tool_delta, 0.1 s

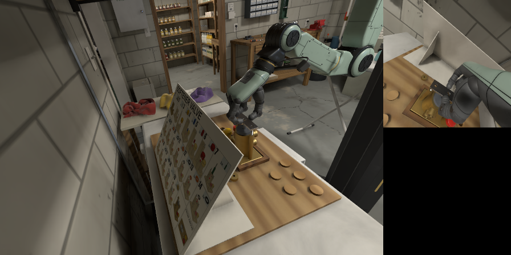R 134 317 484, 0 100 0, -95 0 -31, 12, tips 23 34 129, 24 75 131, 8 54 75, -13 51 67. Base. Camera 476, -7 55 83, 99 13 0

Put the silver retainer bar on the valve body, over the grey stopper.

R500500510500500499488t501510495i502486493m500499501r500499501 B500500500
